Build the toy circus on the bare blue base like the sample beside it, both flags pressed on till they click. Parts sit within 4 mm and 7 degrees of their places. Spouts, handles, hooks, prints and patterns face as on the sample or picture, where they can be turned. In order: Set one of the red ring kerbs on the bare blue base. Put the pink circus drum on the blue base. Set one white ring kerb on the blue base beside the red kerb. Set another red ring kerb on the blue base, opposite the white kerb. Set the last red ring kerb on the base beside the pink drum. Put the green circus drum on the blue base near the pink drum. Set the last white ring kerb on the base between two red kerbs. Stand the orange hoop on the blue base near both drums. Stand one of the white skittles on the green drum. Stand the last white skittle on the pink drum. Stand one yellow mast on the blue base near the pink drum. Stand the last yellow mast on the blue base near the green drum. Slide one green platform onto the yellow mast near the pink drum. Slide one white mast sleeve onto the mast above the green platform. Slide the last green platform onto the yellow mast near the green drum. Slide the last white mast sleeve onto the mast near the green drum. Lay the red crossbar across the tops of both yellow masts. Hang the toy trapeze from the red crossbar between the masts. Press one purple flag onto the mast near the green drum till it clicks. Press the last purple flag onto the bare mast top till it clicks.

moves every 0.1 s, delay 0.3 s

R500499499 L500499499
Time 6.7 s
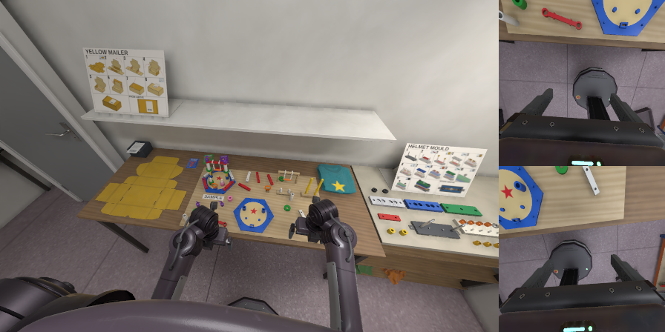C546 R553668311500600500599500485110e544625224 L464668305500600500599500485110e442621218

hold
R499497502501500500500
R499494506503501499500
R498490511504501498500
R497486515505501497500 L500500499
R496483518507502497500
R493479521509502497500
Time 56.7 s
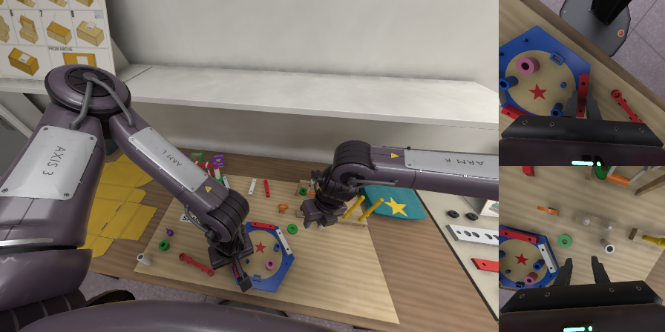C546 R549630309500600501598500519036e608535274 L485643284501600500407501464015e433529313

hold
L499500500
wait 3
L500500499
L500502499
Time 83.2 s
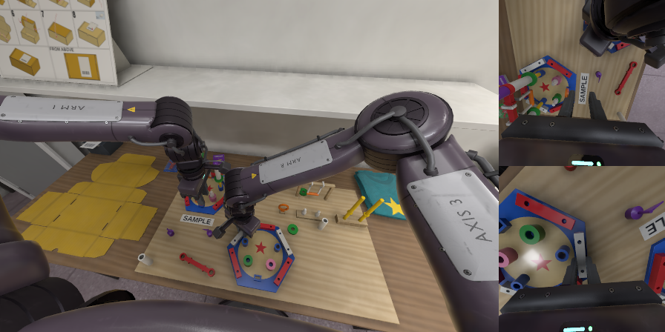C546 R491648309500600500422500563015e550533298 L460613322500600500485500401026e396524294

R501496498
R501489498
R506484499 L505500499
R515483499 L512502500
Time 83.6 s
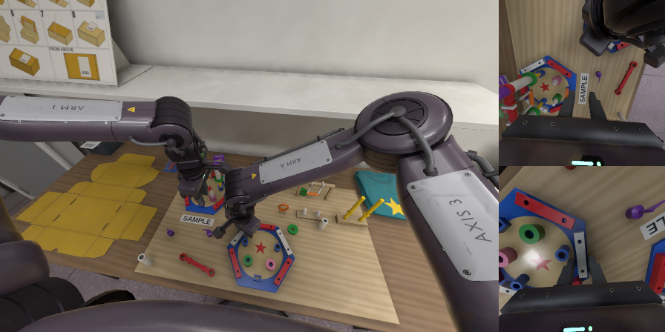C546 R492648309500600500422500563028e550532297 L460613322500600500485500401026e395524294

R529484498500500500509 L525505502
R543487497 L539508503
R552489497e542486489 L548510504
R554491496e542485485 L551511505
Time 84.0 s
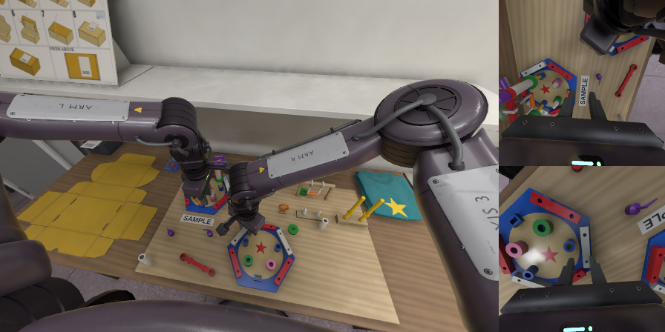C546 R499641309500600500422500563028e558527296 L466615323500600500485500401026e401524298

R553492496e541489483 L550511504
R552493496 L550511504
R552493496e549503478 L550511504e551506514
R553493496e556515474 L551511504e552507510
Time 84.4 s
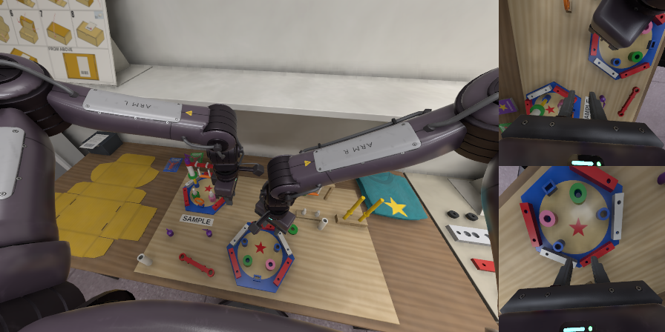C546 R524636308500600500422500563037e577520289 L490620326500600500485500401026e420524308

R554493496e554520469 L550511505e551511507
R554493496e548519465 L549512505e549513503
R551493496e540516464 L544513504e547512499
R547493497e530510466 L539513503
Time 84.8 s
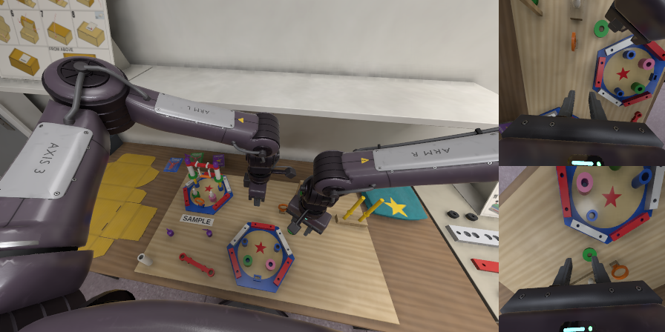C546 R547633306499600500422499562037e600524277 L512626328499600500485500401026e442528313

R537494497e522512473 L530512503
R524496498e515513482 L517511502
R512498499e506506492 L507508501
hold
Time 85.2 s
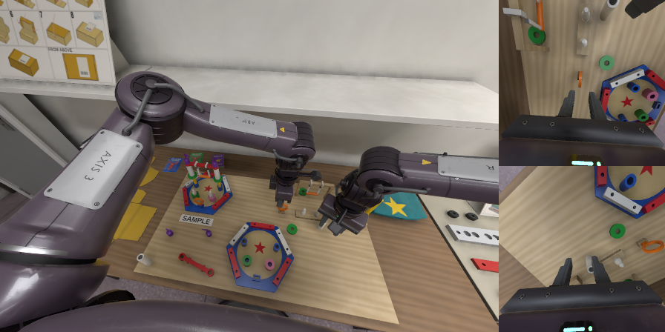C546 R565631306499600500422499562037e615531262 L527631330499600500485500401026e460533313

R499499499
R499499499
hold
hold
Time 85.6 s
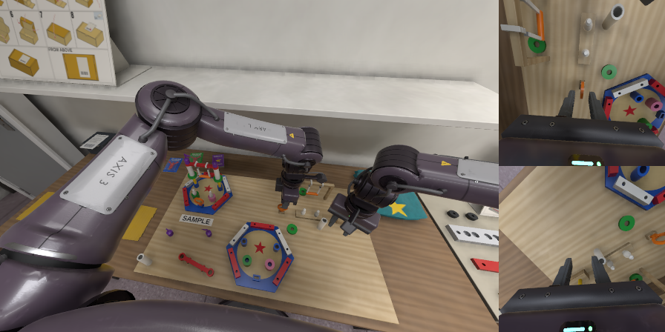C546 R568631305500600500422500563037e618532259 L529633330500600500485500401026e463534312

hold
R497499500 L497500500
hold
hold
